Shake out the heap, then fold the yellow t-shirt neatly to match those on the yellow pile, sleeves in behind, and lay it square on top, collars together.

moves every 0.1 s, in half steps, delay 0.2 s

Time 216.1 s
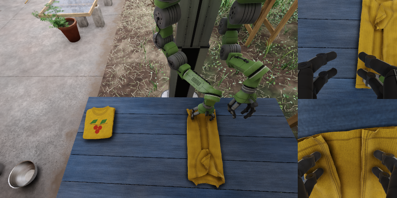C556 R574732366500600500599500488100t518442647i518558646m482558646r482442646e532665431 L609686345498593463400500505040t519528646i518472647m482472646r482528646e614659439

R495502525
R495502527
R495502527
R495504527502498500500i500499500m500500501r500501500
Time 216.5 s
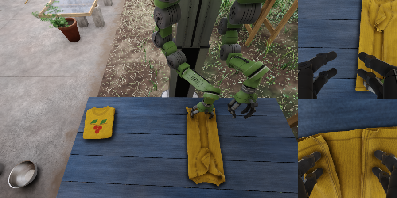C556 R573732369500600499599500489101t518442647i518559647m482558646r482441647e530665435 L609686345498593463400500505040t519528646i518472647m482472646r482528646e614659439

R495504529i500498500
R495502529500498500500t501500500
R495504529
R495504529t500503500i500496500m500496500r500503500
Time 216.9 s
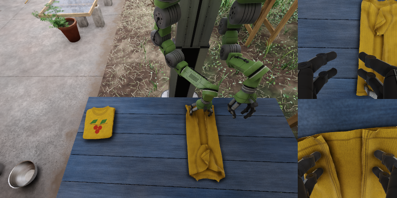C556 R573732375500600500599500490101t518442647i518559647m482559647r482442647e528666439 L609686345498593463400500505040t519528646i518472647m482472646r482528646e614659439

R493504529t500507501i500491501m500490501r500509501
R493504527502498500500
R495504527i500494501m500494501r500506501
R495504529i500498500m500498500r500502500
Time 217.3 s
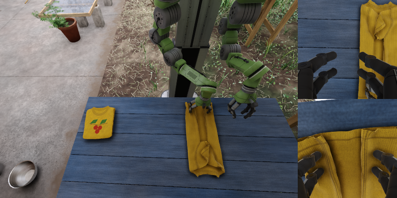C556 R572732380500600499600500491093t519446647i518555647m482555647r482445647e525666443 L609686345498593463400500505040t519528646i518472647m482472646r482528646e614659439

R495504529t500500499m500500499
R495504529500498502500i500501499m500501499r500499499
R493504529t500500499m500500499r500500499
R493504529t500501500i500499500
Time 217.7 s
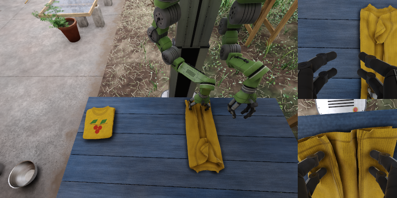C556 R571732385500600499600500491086t519449647i518551647m482552647r482449647e523666447 L609686345498593463400500505040t519528646i518472647m482472646r482528646e614659439

R495504527r500501500
R495504527502498500500t500501500
R495504529m500499500
R495504529i500499500
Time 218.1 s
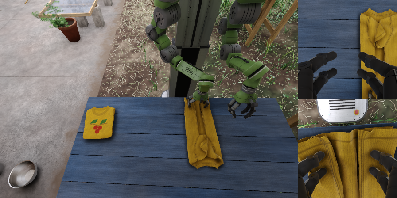C556 R570732391500600499600500492086t519449647i518552647m482552646r482449647e520666451 L609686345498593463400500505040t519528646i518472647m482472646r482528646e614659439

R495504527
R495504527500498500500
R495504527
R494504523
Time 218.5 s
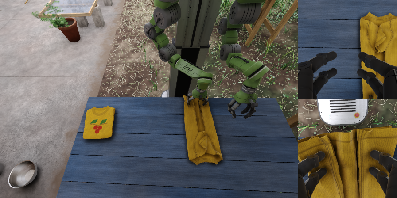C556 R569732396500600500600500493085t519450646i518551647m482552646r482449647e518666454 L609686345498593463400500505040t519528646i518472647m482472646r482528646e614659438

R496504519
R498504514
hold
hold
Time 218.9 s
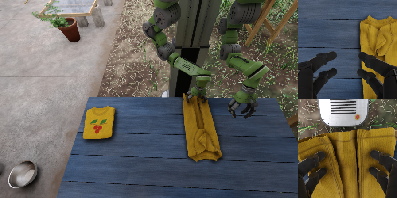C556 R569732400500600499600500494085t519450646i518551647m482552646r482449647e516666456 L609686345498593463400500505040t519528646i518472647m482472646r482528646e614659438

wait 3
Rt500498500i500502500m500502500r500498500
Rt500492500i500507500m500507500r500493500
Rt500487500i500512500m500511500r500488500
Rt500487500i500512500m500511500r500488500
Rt500490500i500510500m500509500r500490500
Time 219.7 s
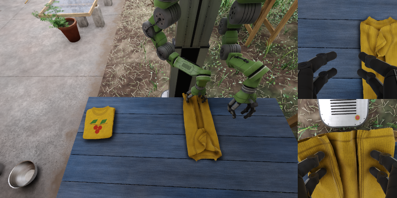C556 R569732400500600500600500494092t519446647i518554647m482555647r482446647e516665456 L609686345498593463400500505040t519528646i518472647m482472646r482528646e614659438

Rt500493499i500507499m500506499r500493499
hold
Rm500503500r500496499
hold
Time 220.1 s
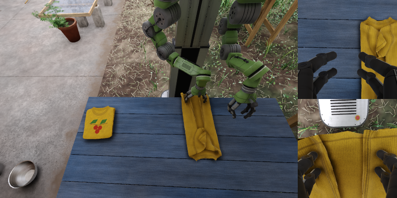C556 R569732400500600500600500494115t519434646i518565647m482565646r482435647e516666456 L609686345498593463400500505040t519528646i518472647m482472646r482528646e614659438

Rt499500500i500501500r500498500
Rm500499500r500499500
Rt500504501i500496501m500497501r500504501
Rt500509502i500489502m500490502r500511502
Rt500513502i500482503m500484503r500517503
Rt500513502i500481503m500482503r500519503
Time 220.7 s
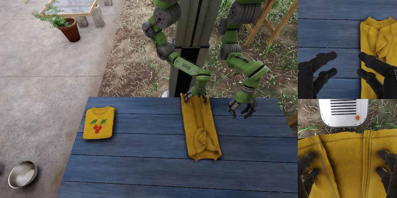C556 R569732400500600500600500494116t518434646i518566646m482566647r482434646e516665456 L609686345498593463400500505040t519528646i518472647m482472646r482528646e614659438

Rt500508501i500488502m500488502r500512502
Rt500502500i500496500m500496500r500505500
Rt500499499i500501499m500501499r500500499
Ri500502499m500502499r500499499
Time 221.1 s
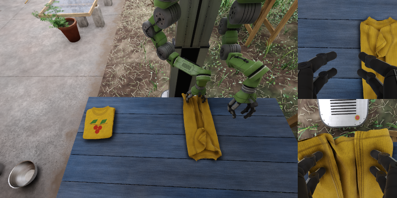C556 R569731400501600499600499494088t518447648i518551649m482553649r482447649e516665456 L609686345498593463400500505040t519528646i518472647m482472646r482528646e614659438

Rt500500499i500500499m500500499r500501499
Rt500502499i500499499m500498499r500502499 Lt500502500i500498500m500499500r500501500
R498498502t500511499i500486499m500485499r500515499 L500500500500502500500t500504500i500496500m500497500r500503500
R498488502t500523499i500469497m500469497r500531497 L500500498500506500500
R500474500t500532495i500457491m500456491r500544491 L500498496502510500500
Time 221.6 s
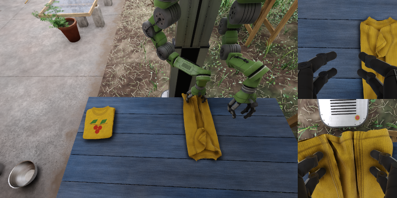C556 R569731400500600500600500494085t518449647i518550647m482551647r482449647e516665456 L609686345498593463400500506043t519530646i518471647m482471646r482529646e614659438

R502458498500498500500t500529494i500462489m500461489r500538489 L499498494504512500500i500499500
R497452492500496500500t500501501i500505502m500504502r500495502 L499498490504518500500e502500480
R494450483498492500500i500518506m500518506r500482506 L497498488504522500500e501502474
R489456471498486500500 L496498486504522498500
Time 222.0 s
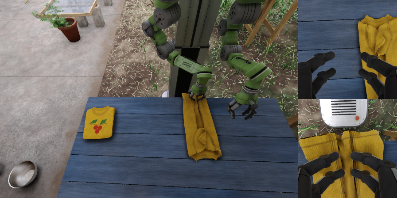C556 R568724399500600500600500496014t518480643i518510640m482510640r482490640e516663456 L608686343495594465401500516048t519532646i518468647m482469646r482531646e614659435

R489476477m500510501 L497498490502514498500
R495494492500496500500m500503500
hold
R500498504 L500498504500500500500
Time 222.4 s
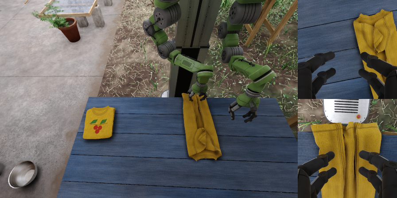C556 R567718395501600499600499502046t518468647i518531647m482531647r482469647e517661454 L608686341492594468404501526048t519532646i518468647m482469646r482531646e614658431

hold
hold
R500504502i500501500m500501500r500499500
R500508502t500494500i500507500m500506500r500493500
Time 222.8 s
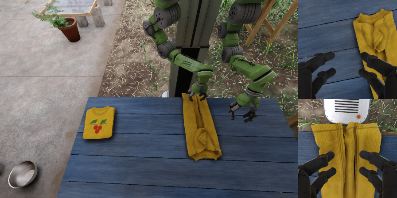C556 R567718395501600499600499503047t518468647i518531647m482532647r482469647e517661454 L608686341492594468404501526048t519532646i518468647m482469646r482531646e614658431

R500512504500502500500t500488500i500512500m500512500r500488500
R502516504t500486500i500514500m500514500r500486500
R502520504500502500500
R502522504500504500500
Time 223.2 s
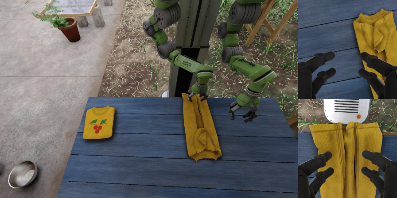C556 R567720395500600499600500502066t518458647i518541647m482541647r482459647e517662454 L608686341492594468404501526048t519532646i518468647m482469646r482531646e614658431

R502524504
R500526504500502500500
R502524504500502500500
R502522504500504500500
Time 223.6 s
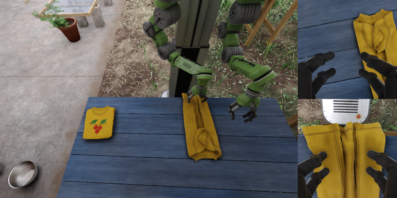C556 R568726396500600499600500499076t518454647i518546647m482546647r482454647e517664454 L608686341492594468404501526048t519532646i518468647m482469646r482531646e614658431

R502520504
R500520504500502500500
R500514502
R500508502
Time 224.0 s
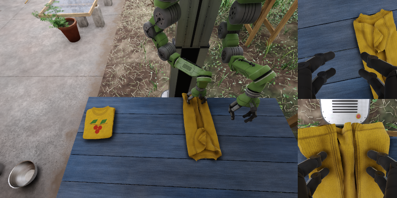C556 R568731396500600500600500497076t518454647i518546647m482546647r482454647e517665454 L608686341492594468404501526048t519532646i518468647m482469646r482531646e614658431

R500504502
Ri500501500
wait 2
Rt500494500i500507500m500507500r500493500
Rt501487499i500515499m500514499r500486499
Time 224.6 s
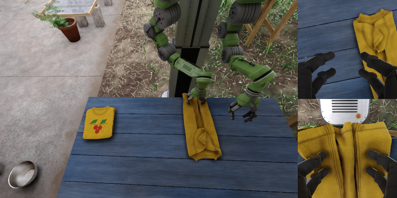C556 R568732396500600500600500497076t518453647i518546647m482546647r482454647e518666454 L608686341492594468404501526048t519532646i518468647m482469646r482531646e614658431

Rt501479499i500522499m500522499r500479499
Rt501480498i500521498m500520498r500480498
R500502504t500486498i500515498m500515498r500485498
Rt500492498m500508498
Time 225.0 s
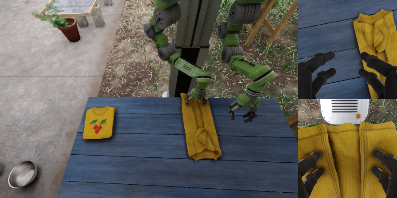C556 R568732396500600500600500497114t519434646i518565646m482565646r482436646e517666454 L608686341492594468404501526048t519532646i518468647m482469646r482531646e614658431

R500500502
Rt499499500i500500499m500500501r500500501
Rt499512503i500494503m500493503r500507503
Rt500522504i500481505m500480505r500520505
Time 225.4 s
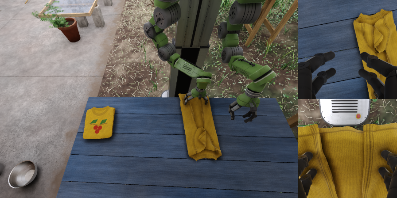C556 R569732396500600500600500497126t519427644i518572645m482572645r482428645e517666454 L608686341492594468404501526048t519532646i518468647m482469646r482531646e614658431

Rt500531503i500466505m500465504r500535504
Rt500535500i500452501m500452500r500548500
Rt500526498i500460498m500461498r500539498
Rt500512498i500479497m500480497r500521497
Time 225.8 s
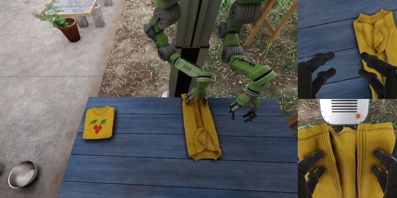C556 R569731396501600499600499497071t518457648i518545650m482543650r482456650e518665454 L608686341492594468404501526048t519532646i518468647m482469646r482531646e614658431

R498506502t500510497i500490495m500491495r500509495
Rt500505498i500501497m500501497r500500497
Rt500503499i500505499m500505499r500496499
Rt500509500i500498500m500498500r500502500
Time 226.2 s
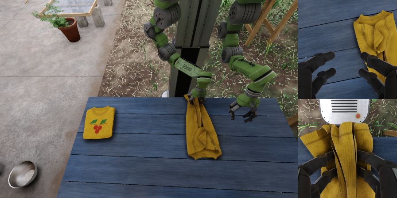C556 R569732396500600500600500497031t518475645i518522645m482521645r482478645e518666454 L608686341492594468404501526048t519532646i518468647m482469646r482531646e614658431

R500500504t500507501i500499501m500499501r500501501
Rt500505501i500500501m500499501r500500501
Rt500501501i500501501r500500501
R500502502t500501500
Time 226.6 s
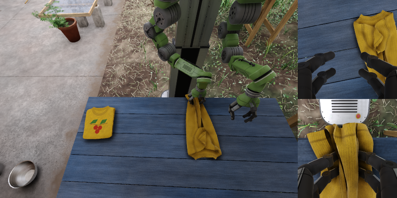C556 R569732396500600500600500497025t518481646i518523646m482522646r482478646e518666454 L608686341492594468404501526048t519532646i518468647m482469646r482531646e614658431

Rt500501500
Rr500499500
hold
Ri500502501m500501501
R500500502t500500501
R500496502r500499501
R500490502
R500484500t500501500
R500478500i500499500r500501500
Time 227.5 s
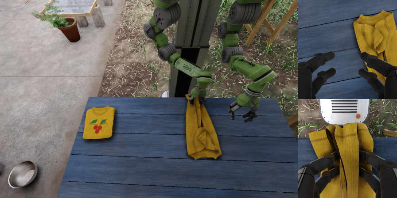C556 R569731396500600500600500497026t518482647i518524647m482523646r482476646e518665454 L608686341492594468404501526048t519532646i518468647m482469646r482531646e614658431

R500472500i500499500
R500470500m500499500
R498472500
R498478500t500497500i500498500m500498500r500502500
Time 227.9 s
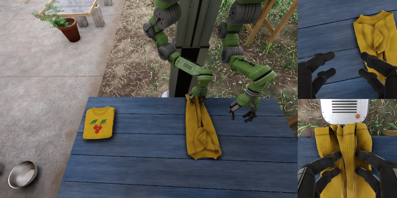C556 R569725396500600499600500497025t518482647i518523647m482523646r482477646e518663454 L608686341492594468404501526048t519532646i518468647m482469646r482531646e614658431

R500484502t500491500i500503500m500504500r500496500
R500490502t500486500i500509500m500510500r500490500
Rt500483500i500515500m500516500r500484500
Rt500482500i500518500m500518500r500482500
